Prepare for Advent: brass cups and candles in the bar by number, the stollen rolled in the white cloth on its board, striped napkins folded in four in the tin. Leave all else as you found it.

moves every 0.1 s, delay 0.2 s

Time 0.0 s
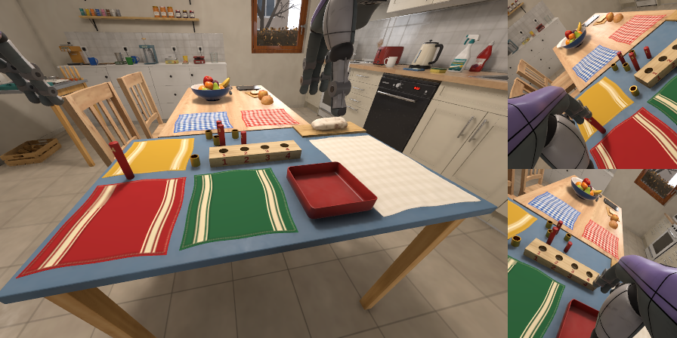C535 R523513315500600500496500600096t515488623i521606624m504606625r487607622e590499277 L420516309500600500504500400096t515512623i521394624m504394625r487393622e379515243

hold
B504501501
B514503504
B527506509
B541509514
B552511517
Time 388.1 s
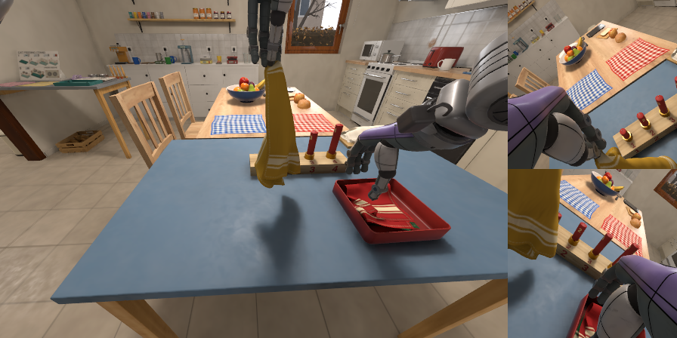C535 R553558318500600501496499600060t515509625i521584626m504584626r488585622e618526255 L509507339499600501505501400000t513455624i524451625m504452626r487453622e450494283

hold
L501499502
hold
hold
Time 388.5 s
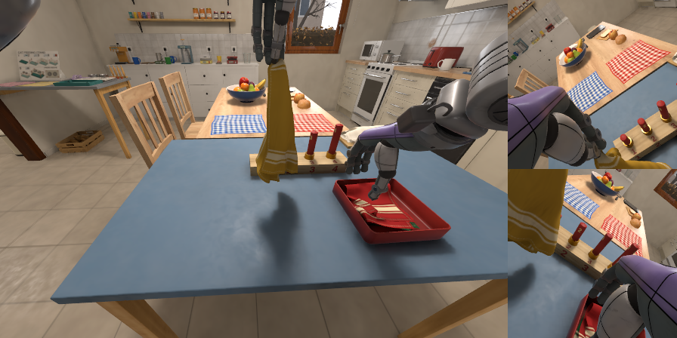C535 R553558318500600501496499600060t515509625i521584626m504584626r488585622e618526255 L510507341499600502505502400000t513455624i524451625m504452626r487453622e452494283

hold
hold
hold
hold
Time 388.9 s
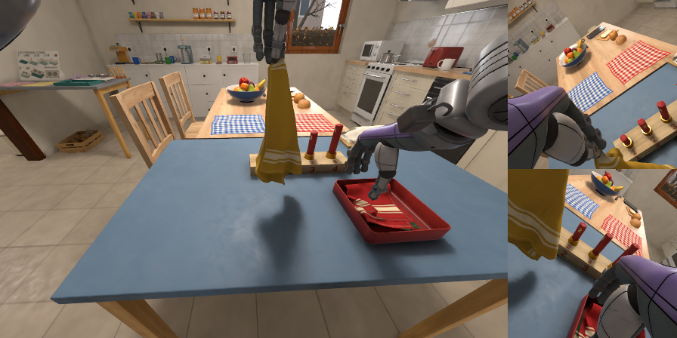C535 R553558318500600501496499600060t515509625i521584626m504584626r488585622e618526255 L510507341500600502505502400000t513455624i524451625m504452626r487453622e453494283

hold
hold
hold
hold
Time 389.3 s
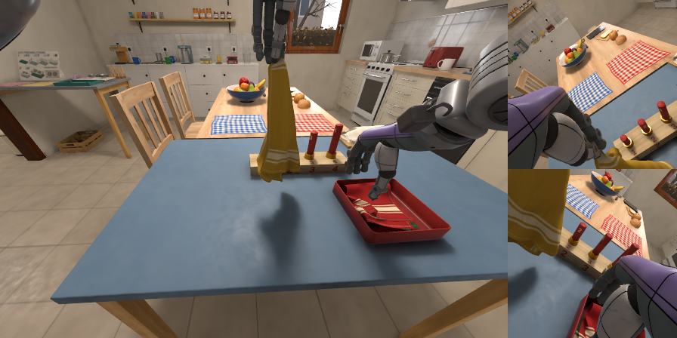C535 R553558318500600501496499600060t515509625i521584626m504584626r488585622e618526255 L510507341500600502505502400000t513455624i524451625m504452626r487453622e453494283

hold
hold
hold
hold
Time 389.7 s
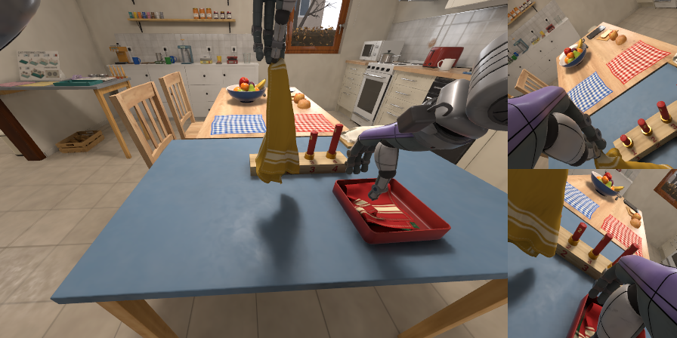C535 R553558318500600501496499600060t515509625i521584626m504584626r488585622e618526255 L510507341500600502505502400000t513455624i524451625m504452626r487453622e453494283

hold
hold
hold
hold
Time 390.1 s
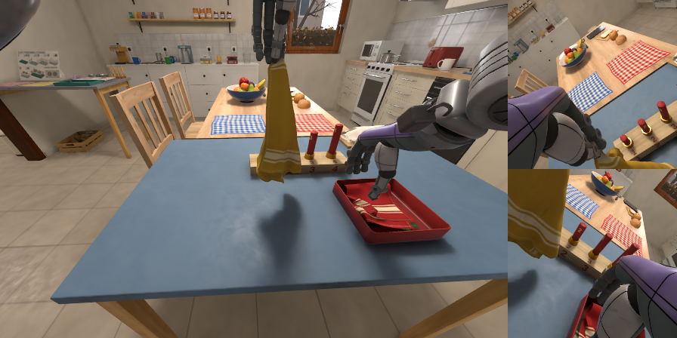C535 R553558318500600501496499600060t515509625i521584626m504584626r488585622e618526255 L510507341500600502505502400000t513455624i524451625m504452626r487453622e453494283

hold
hold
hold
hold
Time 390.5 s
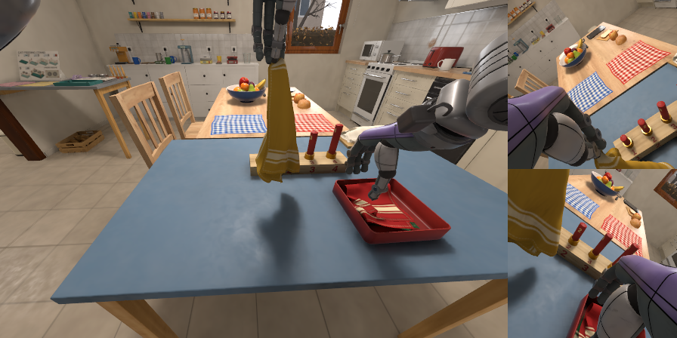C535 R553558318500600501496499600060t515509625i521584626m504584626r488585622e618526255 L510507341500600502505502400000t513455624i524451625m504452626r487453622e453494283

L500504499
L500507499
L500512498
L500514496
L501517491
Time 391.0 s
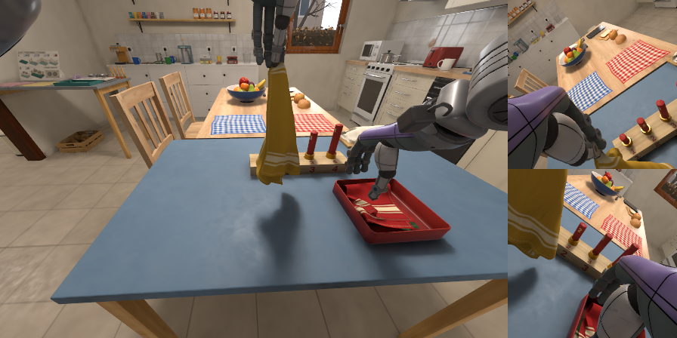C535 R553558318500600501496499600060t515509625i521584626m504584626r488585622e618526255 L510509341500600502505502400000t513455624i524451625m504452626r487453622e451495283

L501518487e488504502
L500517484
L500516483
L501515482
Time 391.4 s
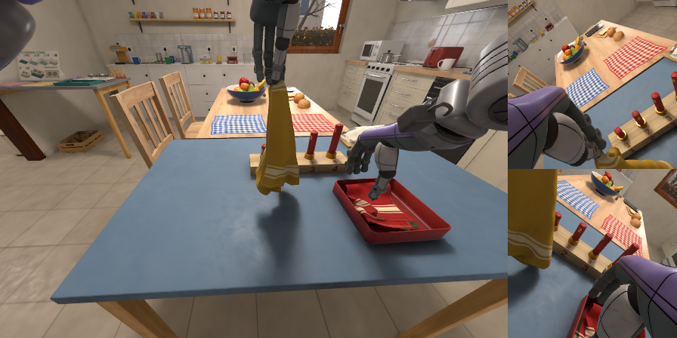C535 R553558318500600500496500600060t515509625i521584626m504584626r488585622e618526255 L510517336500600502505502400000t513455624i524451625m504452626r487453622e446497284

L501516482
L501516481
L501515482
L501515482
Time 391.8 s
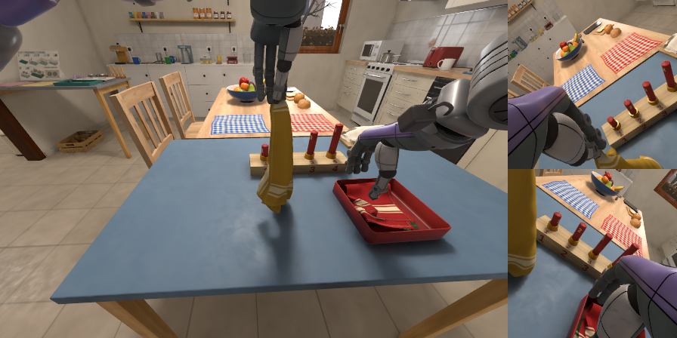C535 R553558318500600501496499600060t515509625i521584626m504584626r488585622e618526255 L510523329500600502505502400000t513455624i524451625m504452626r487453622e442499285

L501515482
L501514482e493501499
L501513484
L501511486
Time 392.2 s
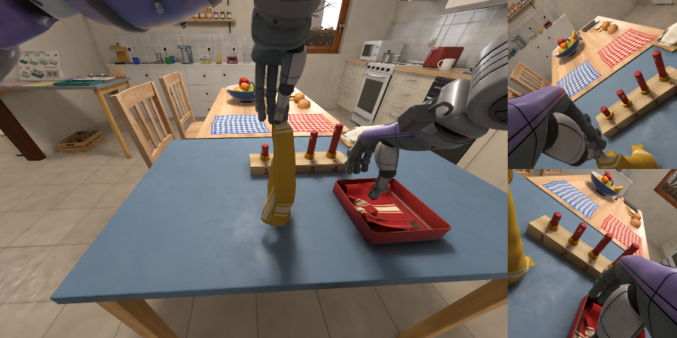C535 R553558318500600500496499600060t515509625i521584626m504584626r488585622e618526255 L511529321500600502505502400000t513455624i524451625m504452626r487453622e439501286

L501509490
L500507493
L500505495
L500502497
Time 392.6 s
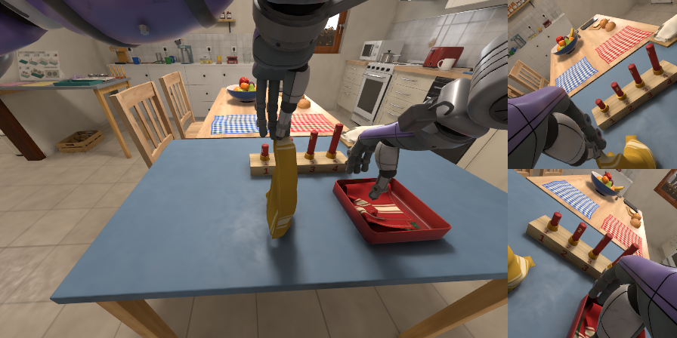C535 R553558318500600501496499600060t515509625i521584626m504584626r488585622e618526255 L511533317500600502505502400000t513455624i524451625m504452626r487453622e438502286

hold
hold
hold
hold
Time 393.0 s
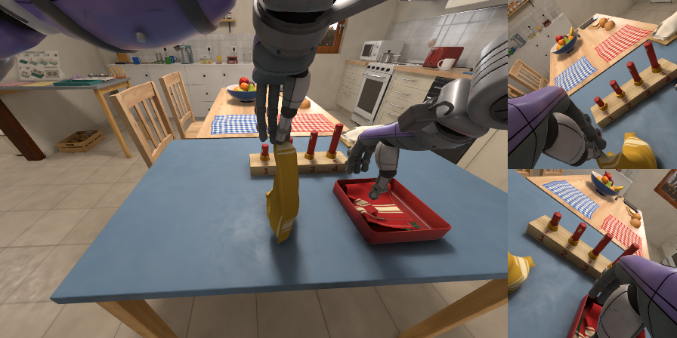C535 R553558318500600501496499600060t515509625i521584626m504584626r488585622e618526255 L511533316500600502505502400000t513455624i524451625m504452626r487453622e438502286

hold
L500498502
L500495505
L500491509
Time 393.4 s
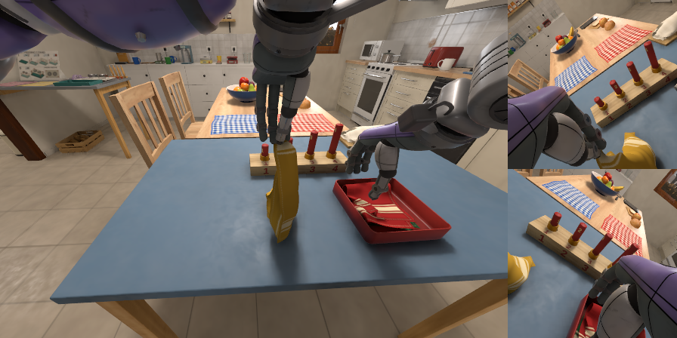C535 R553558318500600501496499600060t515509625i521584626m504584626r488585622e618526255 L511533316500600502505502400000t513455624i524451625m504452626r487453622e438502286

L499488512
L499487516
L499487519
L499490521
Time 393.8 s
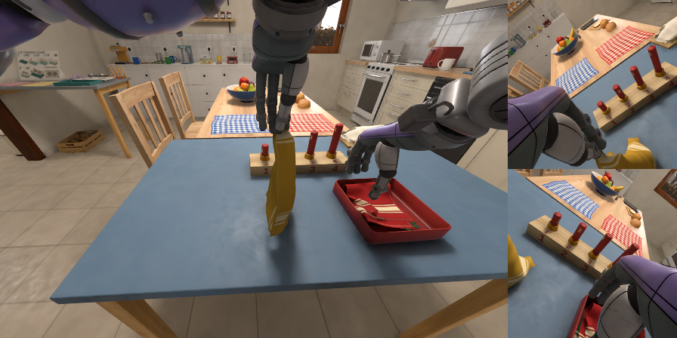C535 R553558318500600501496499600060t515509625i521584626m504584626r488585622e618526255 L511529321500600502505502400000t513455624i524451625m504452626r487453622e439501286

L499493521
L499496519
L499497515
L499498511
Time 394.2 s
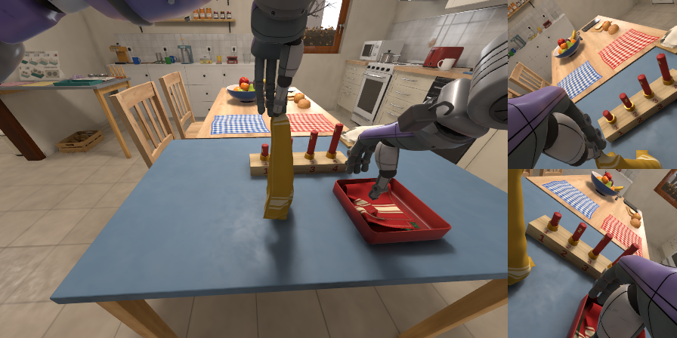C535 R553558318500600501496499600060t515509625i521584626m504584626r488585622e618526255 L510526329500600501505501400000t513455624i524451625m504452626r487453622e441501286

L500499507
L500499504
hold
L500500500
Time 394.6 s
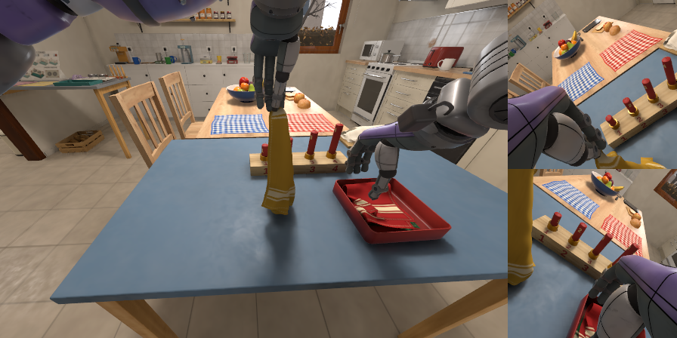C535 R553558318500600501496499600060t515509625i521584626m504584626r488585622e618526255 L510525333500600502505502400000t513455624i524451625m504452626r487453622e442501286

hold
hold
hold
hold
hold
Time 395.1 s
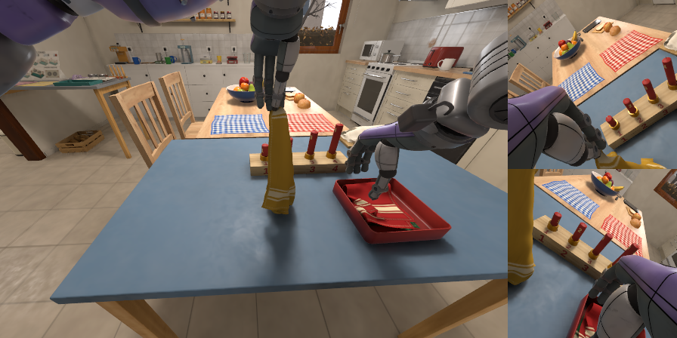C535 R553558318500600501496499600060t515509625i521584626m504584626r488585622e618526255 L510525333500600502505502400000t513455624i524451625m504452626r487453622e442501286

hold
hold
hold
hold
L500503500
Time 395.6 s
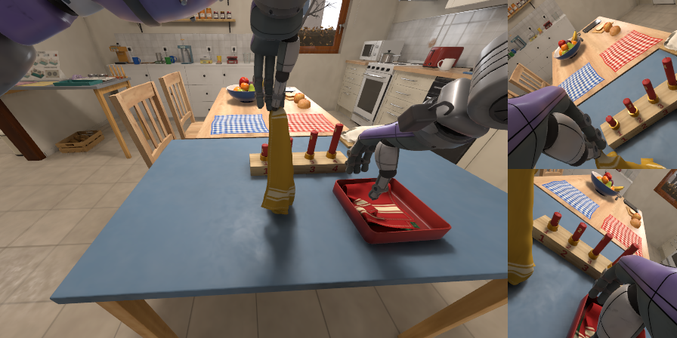C535 R553558318500600501496499600060t515509625i521584626m504584626r488585622e618526255 L510525333500600502505502400000t513455624i524451625m504452626r487453622e442501286

L500506499
L500510498e496501500
L500512497
L501515495
L502518492
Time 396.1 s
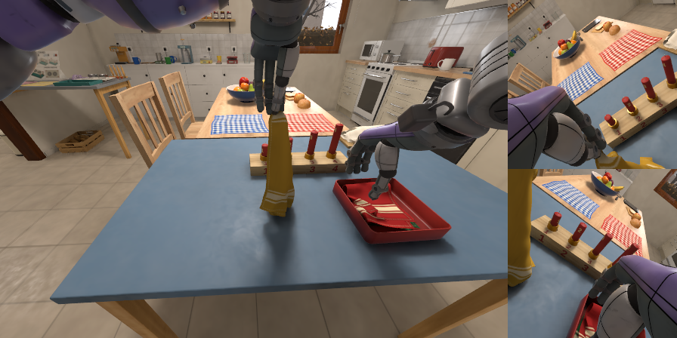C535 R553558318500600501496499600060t515509625i521584626m504584626r488585622e618526255 L510528332500600502505502400000t513455624i524451625m504452626r487453622e441502287

L503518490
L502517490
L499518494
L496519499
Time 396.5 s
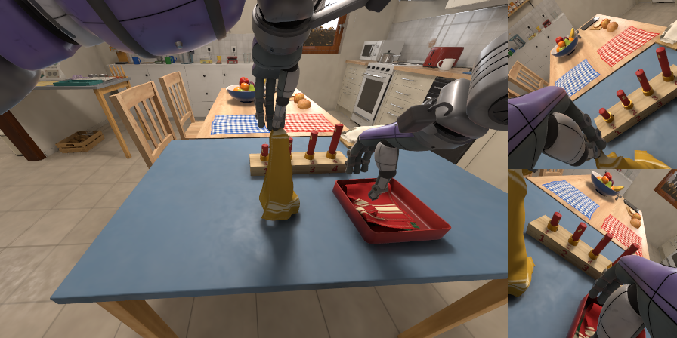C535 R553558318500600501496499600060t515509625i521584626m504584626r488585622e618526255 L511535329500600502505502400000t513455624i524451625m504452626r487453622e440505288

L493518504
L491517507
L490516509
L489515510
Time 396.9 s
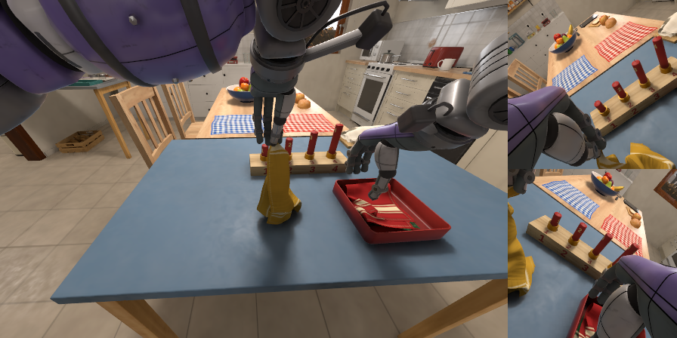C535 R553558318500600501496499600060t515509625i521584626m504584626r488585622e618526255 L509542329500600502505502400000t513455624i524451625m504452626r487453622e436509289

L488513510e489505499
L486512510
L486510510
L485511511
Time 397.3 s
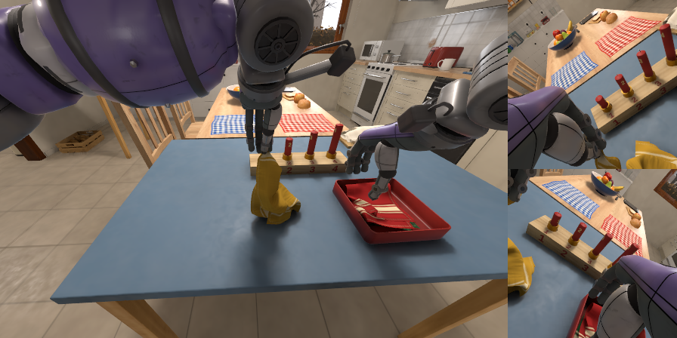C535 R553558318500600501496499600060t515509625i521584626m504584626r488585622e618526255 L504548333500600502505502400000t513455624i524451625m504452626r487453622e432512289

L486510511
L485510511
L486510510
L487509509
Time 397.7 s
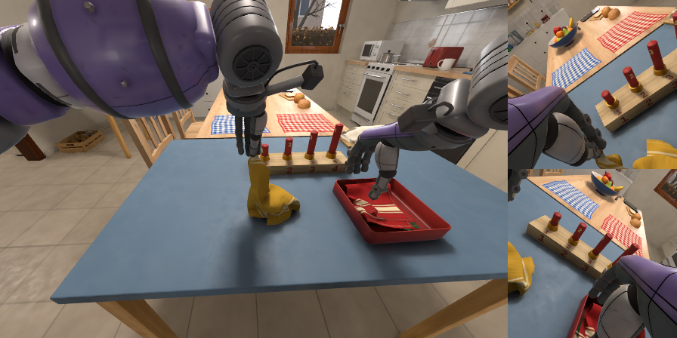C535 R553558318500600501496499600060t515509625i521584626m504584626r488585622e618526255 L499552337500600502505502400000t513455624i524451625m504452626r487453622e427516289

L489507508
L491506506
L494504505
L496503503
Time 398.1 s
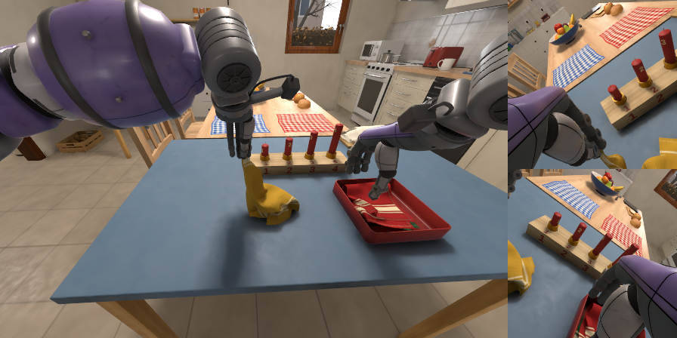C535 R553558318500600501496499600060t515509625i521584626m504584626r488585622e618526255 L494556341500600502505502400000t513455624i524451625m504452626r487453622e424518288

hold
hold
hold
hold
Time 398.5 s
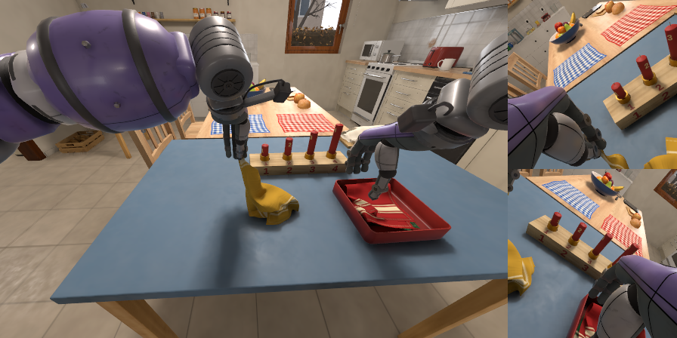C535 R553558318500600501496499600060t515509625i521584626m504584626r488585622e618526255 L492557342500600502505502400000t513455624i524451625m504452626r487453622e423519288

hold
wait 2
R496500498t500504500i500496500m500495500r500496500
R490501496t500509500i500490500r500490500
R483501494t500509500i500495500m500495500r500495500
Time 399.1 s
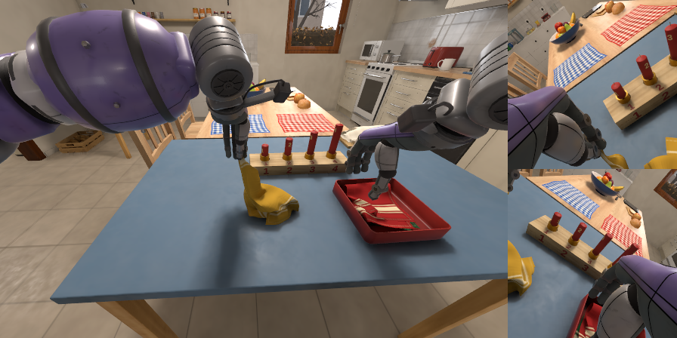C535 R553558318500600501496499600058t515510625i521583626m504584626r488584622e618526255 L492557342500600502505502400000t513455624i524451625m504452626r487453622e423519288

R478501492t500504500i500495500m500495500r500495500
R473502490t500499500i500499500m500498500r500497500
R469503489t501504499i500495499m500498499e485489521
R466504490t500502500i500498500m500497500e482488524
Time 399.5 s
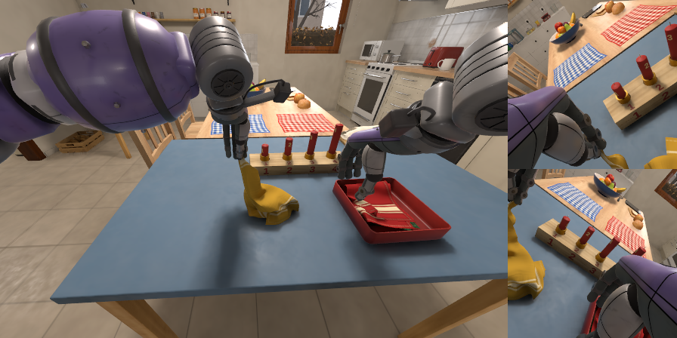C535 R545559315500600501496499600044t515517625i521576626m504577626r488576622e615524261 L492557342500600502505502400000t513455624i524451625m504452626r487453622e423519288

R466504491t500505499i500497500m500498500e479487525
R465506492t501510498i500495499m500496499
R466507493t500499500i500501500m500499500
R468510494
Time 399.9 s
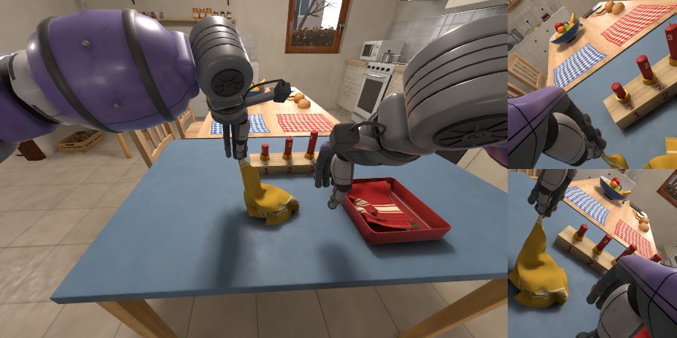C535 R531560311500600501496499600035t515523624i521572625m504574625r488575622e606519271 L492557342500600502505502400000t513455624i524451625m504452626r487453622e423519288

R470509496
R475508498t500498500
R480507498
R486505499
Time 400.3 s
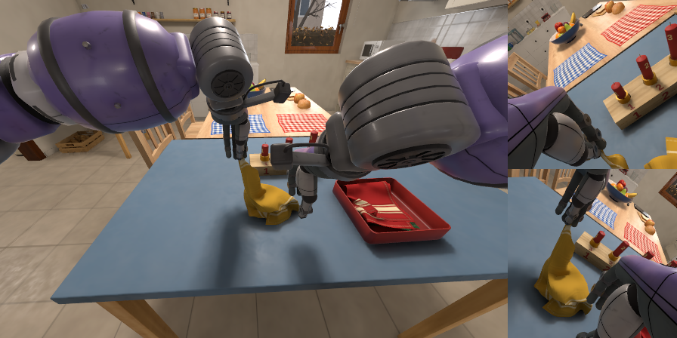C535 R518564309500600500496500600040t515519624i521574625m504574625r488575622e595517281 L492557342500600502505502400000t513455624i524451625m504452626r487453622e423519288

R490503499
R495501499
hold
hold
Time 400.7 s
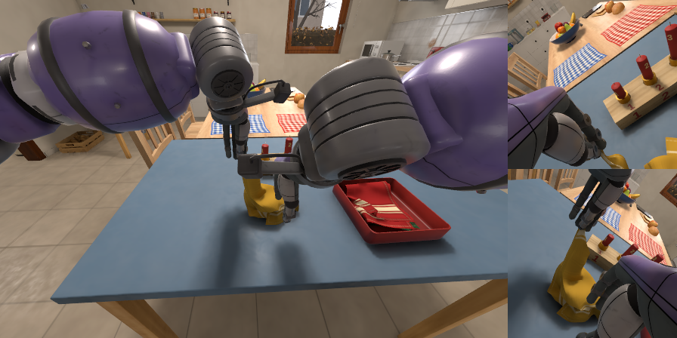C535 R514566309500600501496499600040t515519624i521574625m504574625r488575622e591517284 L492557342500600502505502400000t513455624i524451625m504452626r487453622e423519288

R500500500
hold
R504499501 L500495498
R510497501 L500489496500499500500
R516494501 L501481493
R521493502 L501476491500498500500
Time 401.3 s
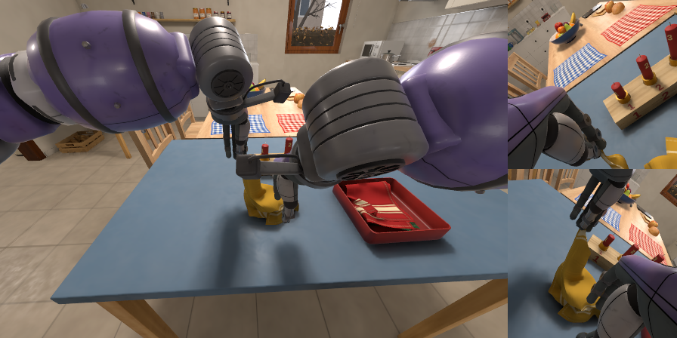C535 R515565309500600500496500600040t515519624i521574625m504574625r488575622e593518283 L492556341500600502505502400000t513455624i524451625m504452626r487453622e423518288

R526491503e525500479 L501470489500498500500e503481495
R531490503 L501465488500498500500
R534489503 L501462486500498500500
R534490504 L500462486500498500500
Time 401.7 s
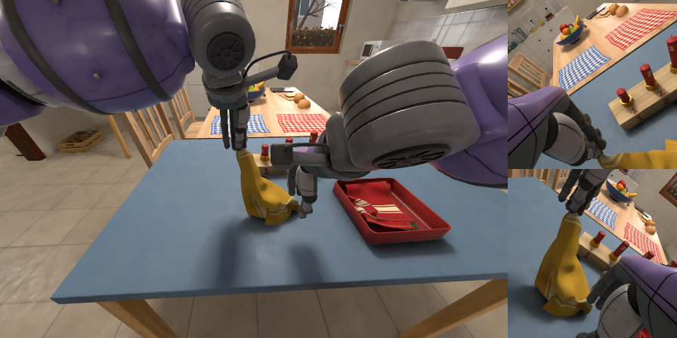C535 R524562310500600501496499600040t515519624i521574625m504574625r488575622e602518275 L492545338500600502507502400000t513455624i524452625m504452626r487453622e424511286

R533492504 L499463487499497500500
R533493505 L498462488
R534494504 L498461488500498500500e506478491
R534495505e518514474 L497462488500498500500e505477489
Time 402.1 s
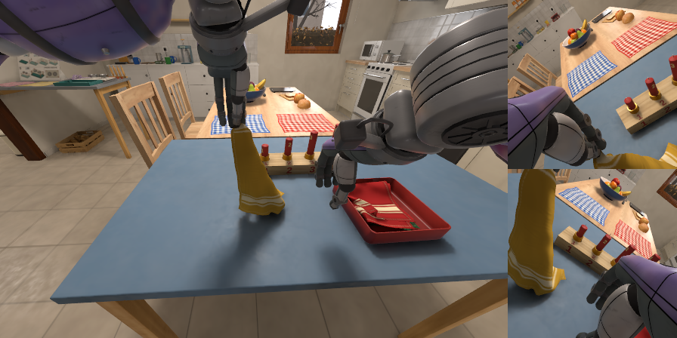C535 R538558311500600501496499600040t515519624i521574625m504574625r488575622e613522263 L492530332500600502511502401000t513455624i524452625m504452626r487453622e426504283

R535495505 L494463486500497500500
R534497505 L490467484
R534496505 L482473481500497500500
R533496504 L476481478500497500500
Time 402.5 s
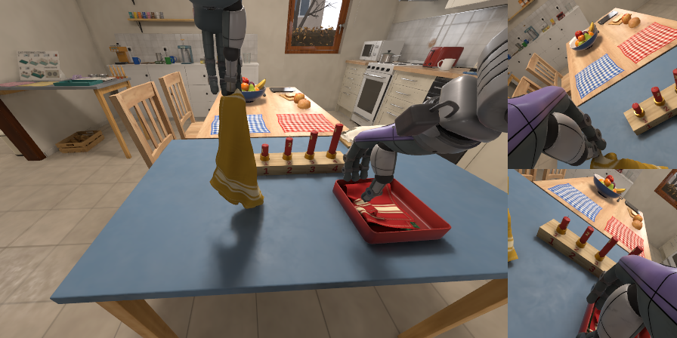C535 R552556313499600500496500600040t515519624i521574625m504574625r488575622e619527253 L490514327500600502514502401000t513454623i524452625m504452626r487453622e427495279

R534496504 L472488476500497501500
R534497504 L470493476500497501500
R533497505 L470497477499497500500
R530497504 L472498479t504486494e475501484
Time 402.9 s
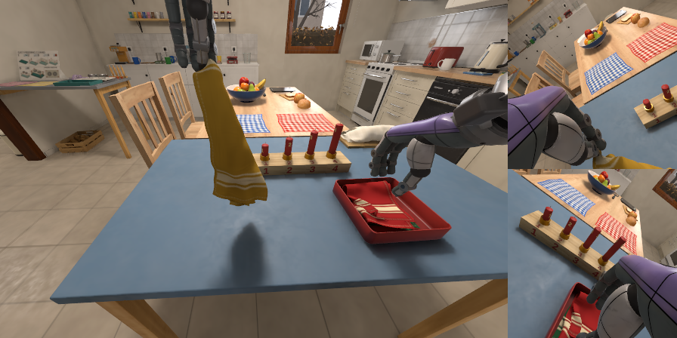C535 R566555315499600500496500600040t515519624i521574625m504574625r488575622e623530243 L480507318499600502518502402000t513453623i524452625m504451626r487453622e419494274

R525497503 L477498482499498500500
R520497503 L482498485
R515498503 L486498489
R511499502 L490499493500499500500
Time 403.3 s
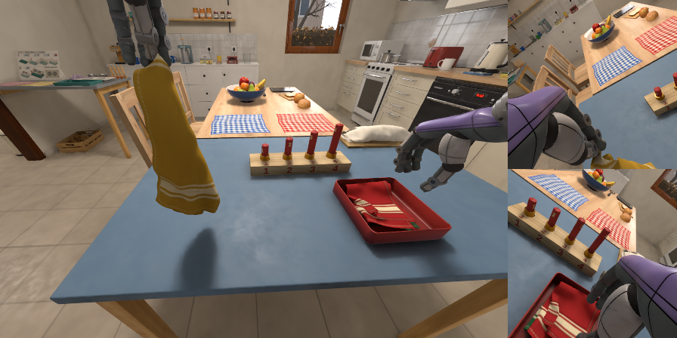C535 R577553316499600501496499600040t515519624i521574625m504574625r488575622e625532237 L470506309500600502521502402000t513453623i524453625m504451627r487453622e410494268

L495499496
hold
hold
hold
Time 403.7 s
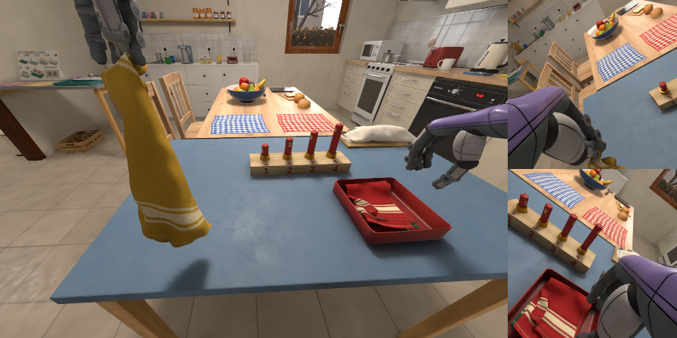C535 R581553317499600501496499600040t515519624i521574625m504574625r488575622e625532236 L466505307500600502522502402000t513452623i523454624m504451627r487453622e408495267

hold
hold
hold
hold
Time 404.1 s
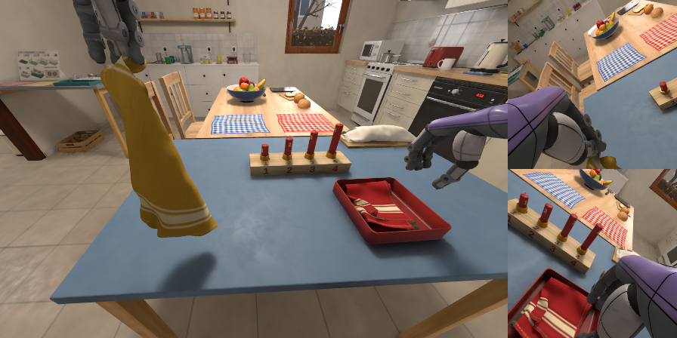C535 R581553317499600501496499600040t515519624i521574625m504574625r488575622e625532236 L466505307500600502522502402000t513452623i523454624m504450627r487453622e408495267

hold
hold
hold
hold
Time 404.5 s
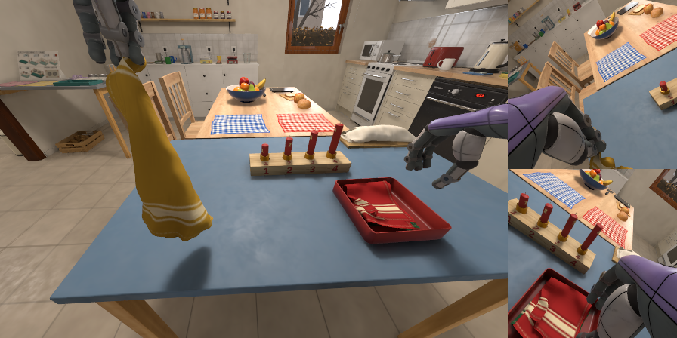C535 R581553317499600501496499600040t515519624i521574625m504574625r488575622e625532236 L466505307500600502522502402000t513452623i523454624m504450627r487453622e408495267

hold
hold
hold
hold
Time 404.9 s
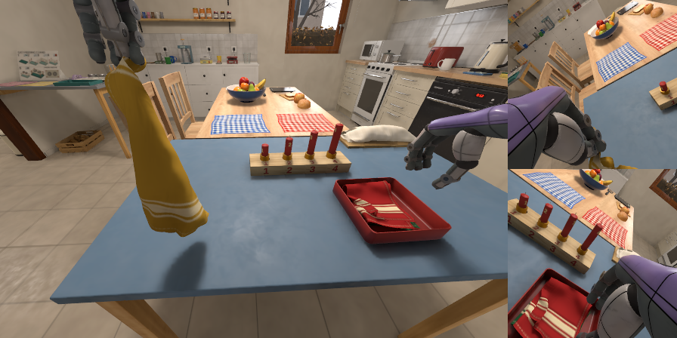C535 R581553317499600501496499600040t515519624i521574625m504574625r488575622e625532236 L466505307500600502522502402000t513452623i523454624m504450627r487453622e408495267

hold
hold
hold
hold
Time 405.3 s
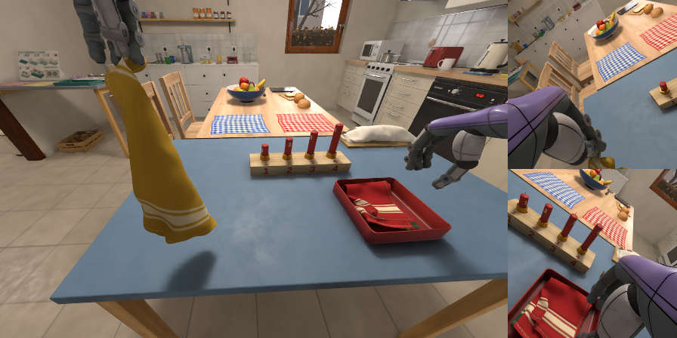C535 R581553317499600501496499600040t515519624i521574625m504574625r488575622e625532236 L466505307500600502522502402000t513452623i523454624m504450627r487453622e408495267

hold
hold
hold
hold
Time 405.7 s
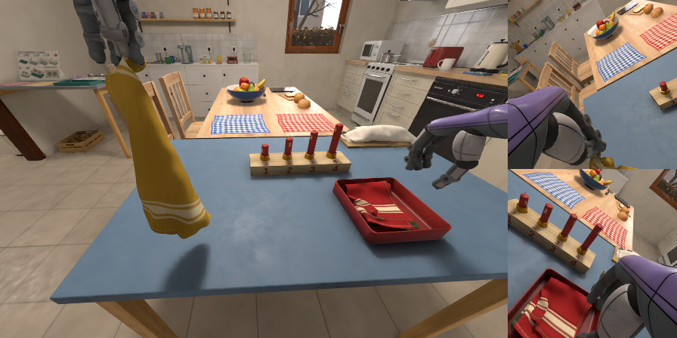C535 R581553317499600501496499600040t515519624i521574625m504574625r488575622e625532236 L466505307500600502522502402000t513452623i523454624m504450627r487453622e408495267

hold
hold
hold
hold
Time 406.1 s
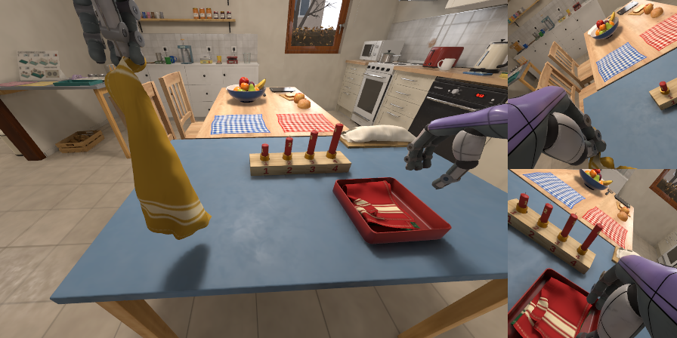C535 R581553317499600501496499600040t515519624i521574625m504574625r488575622e625532236 L466505307500600502522502402000t513452623i523454624m504450627r487453622e408495267

hold
hold
hold
hold
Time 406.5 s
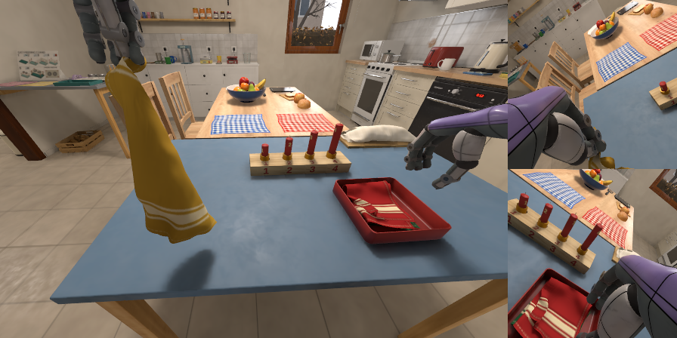C535 R581553317499600501496499600040t515519624i521574625m504574625r488575622e625532236 L466505307500600502522502402000t513452623i523454624m504450627r487453622e408495267

hold
hold
hold
hold
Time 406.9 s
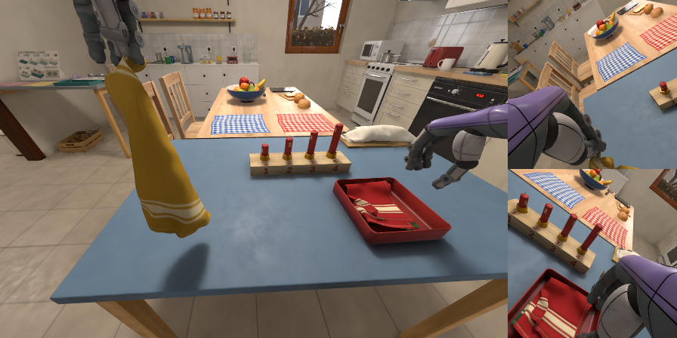C535 R581553317499600501496499600040t515519624i521574625m504574625r488575622e625532236 L466505307500600502522502402000t513452623i523454624m504450627r487453622e408495267

hold
hold
hold
hold
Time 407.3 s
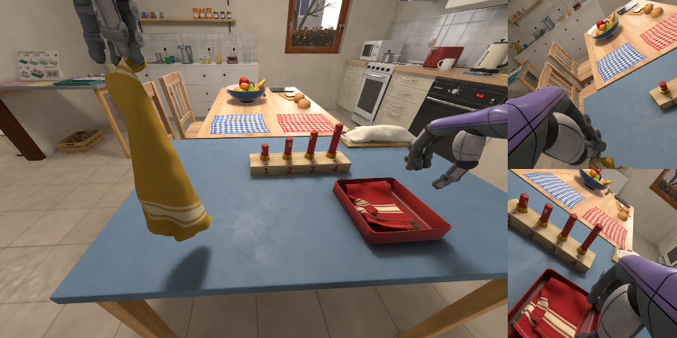C535 R581553317499600501496499600040t515519624i521574625m504574625r488575622e625532236 L466505307500600502522502402000t513452623i523454624m504450627r487453622e408495267

hold
hold
hold
hold
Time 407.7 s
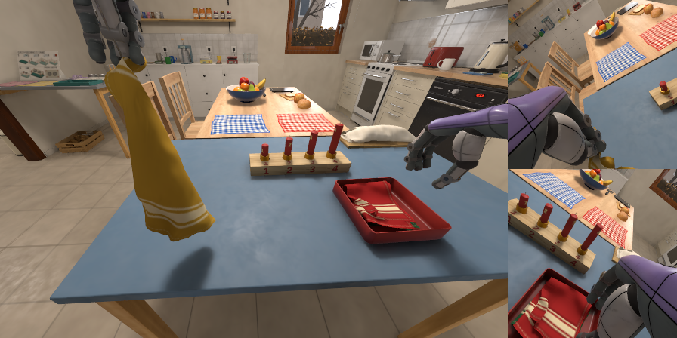C535 R581553317499600501496499600040t515519624i521574625m504574625r488575622e625532236 L466505307500600502522502402000t513452623i523454624m504450627r487453622e408495267

hold
hold
hold
hold
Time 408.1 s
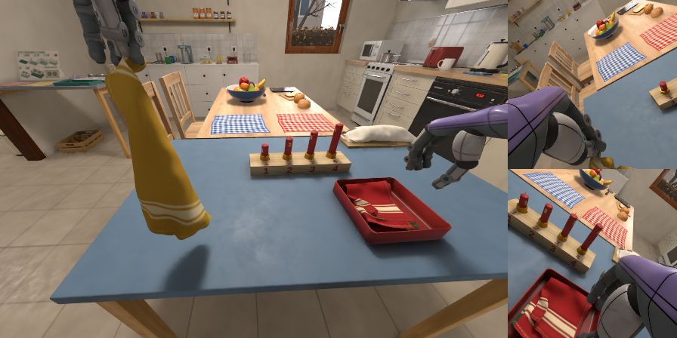C535 R581553317499600501496499600040t515519624i521574625m504574625r488575622e625532236 L466505307500600502522502402000t513452623i523454624m504450627r487453622e408495267

L504502501
L509505503
L515508504
L519509505
